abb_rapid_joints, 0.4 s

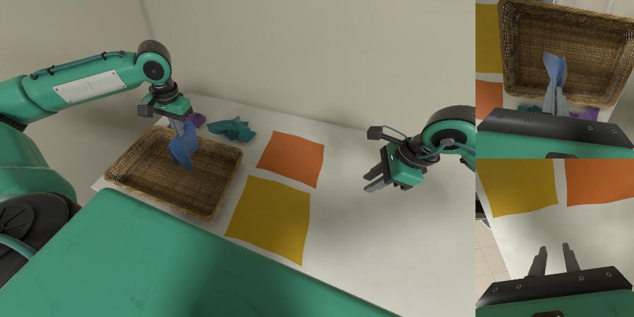R joints 88 56 -86 121 -87 87 -26, 489 -223 201, 0 11 -99, 100 0 0, 31. L joints 85 75 -75 128 95 -99 52, 429 354 244, 0 0 -100, 1 100 0, 2. Torso joints 640. Base. Head 22 52. Camera 124 29 623, 57 23 -79, 38 -93 0
T_ROB_R: MoveAbsJ [87.8,56.3,-85.8,120.9,-87.4,86.9,-25.5], vmax, fine, tool0;
T_ROB_R: g_MoveTo 30.8;
T_ROB_L: MoveAbsJ [85.3,75.5,-75.0,128.1,95.3,-98.8,52.0], vmax, fine, tool0;
T_ROB_L: g_MoveTo 2.1;
Set_torso [639.5];
Set_base [0.0,0.0,0.0];
Set_head [22.1,51.9];

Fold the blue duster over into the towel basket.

T_ROB_L: MoveAbsJ [84.6,77.3,-74.4,126.6,95.2,-98.9,36.9], vmax, fine, tool0;
T_ROB_L: g_MoveTo 0.0;
Set_base [-0.3,0.1,0.0];
